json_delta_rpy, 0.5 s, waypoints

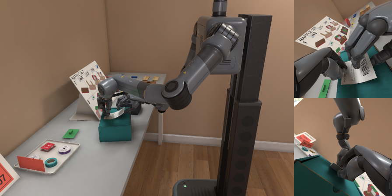R 518 60 122, 72 15 -67, 66 13 74, 18, tips 17 30 124, 25 64 124, 6 64 124, -13 40 66. L 595 61 101, 4 -8 -100, -44 89 -9, 0, tips 17 -43 122, 24 -52 125, 6 -49 123, -14 -43 57. Base. Camera 328 1170 622, 5 -93 -36, -100 -5 -2

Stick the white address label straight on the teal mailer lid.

{"right": {"position": {"x": -29.0, "y": -6.5, "z": 0.0}, "rotation": {"roll": 0.1, "pitch": -0.6, "yaw": 0.0}, "thumb": {"thumb_x": -0.1, "thumb_y": -0.5, "thumb_z": 0.1}, "index": {"index_x": 0.3, "index_y": 0.0, "index_z": 0.0}, "middle": {"middle_x": 0.0, "middle_y": -0.5, "middle_z": 0.0}, "ring": {"ring_x": -0.1, "ring_y": 0.2, "ring_z": 0.0}}, "left": {"position": {"x": -0.4, "y": 2.0, "z": -9.1}, "rotation": {"roll": 0.3, "pitch": 0.7, "yaw": -0.3}, "thumb": {"thumb_x": 0.9, "thumb_y": -6.0, "thumb_z": -1.4}, "index": {"index_x": 0.0, "index_y": 5.2, "index_z": -1.5}, "middle": {"middle_x": 0.0, "middle_y": 2.9, "middle_z": -1.1}, "ring": {"ring_x": 0.2, "ring_y": 1.3, "ring_z": 1.2}}}
